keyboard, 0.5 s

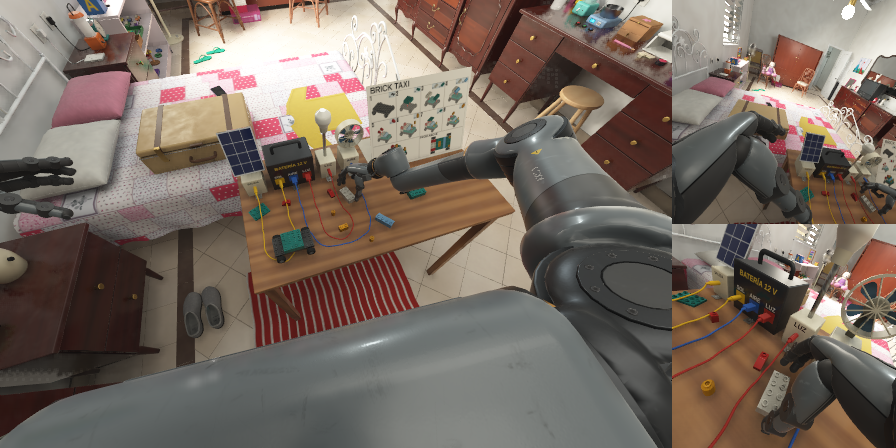R 49 669 536, -24 95 -19, -57 1 82, 76, tips 16 0 124, 28 92 125, 6 93 124, -13 40 67. L -473 312 252, 70 59 40, 51 -1 -86, 96, tips 17 13 122, 29 -106 123, 6 -107 125, -18 -107 121. Camera 707, 0 86 50, 100 0 0

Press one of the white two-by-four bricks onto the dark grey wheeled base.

R> a2 f15 s1 x10 thumb 1 1 0 index -1 0 0 middle 0 1 0
